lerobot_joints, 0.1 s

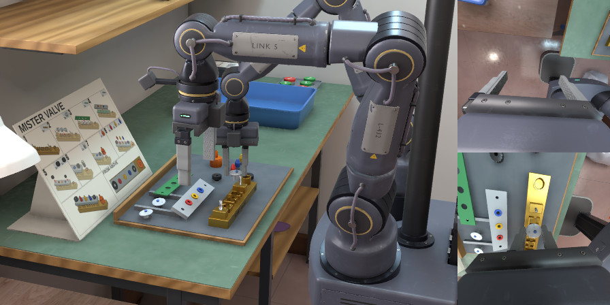R joints -28 30 -23 109 -11 48 92, 420 -162 907, -3 1 -100, -97 -22 3, 32. L joints -4 -8 -12 95 -21 90 -8, 326 361 1134, 0 0 -100, 0 -100 0, 110. Torso joints 494. Base. Camera -96 1501 1630, 29 -89 -36, -95 -31 2
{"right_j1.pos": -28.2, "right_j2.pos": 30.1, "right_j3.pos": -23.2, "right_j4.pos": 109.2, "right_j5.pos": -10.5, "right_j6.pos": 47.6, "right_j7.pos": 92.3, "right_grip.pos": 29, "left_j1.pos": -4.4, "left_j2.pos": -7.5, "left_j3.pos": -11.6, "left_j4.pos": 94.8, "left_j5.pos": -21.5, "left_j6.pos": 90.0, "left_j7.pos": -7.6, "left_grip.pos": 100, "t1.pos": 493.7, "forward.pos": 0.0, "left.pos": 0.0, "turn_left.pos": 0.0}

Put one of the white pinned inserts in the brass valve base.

{"right_j1.pos": -35.7, "right_j2.pos": 35.4, "right_j3.pos": -24.1, "right_j4.pos": 108.4, "right_j5.pos": -7.4, "right_j6.pos": 44.8, "right_j7.pos": 107.3, "right_grip.pos": 24, "left_j1.pos": -4.4, "left_j2.pos": -7.6, "left_j3.pos": -11.6, "left_j4.pos": 94.8, "left_j5.pos": -21.4, "left_j6.pos": 90.0, "left_j7.pos": -7.6, "left_grip.pos": 100, "t1.pos": 493.7, "forward.pos": -0.1, "left.pos": -0.1, "turn_left.pos": 0.0}
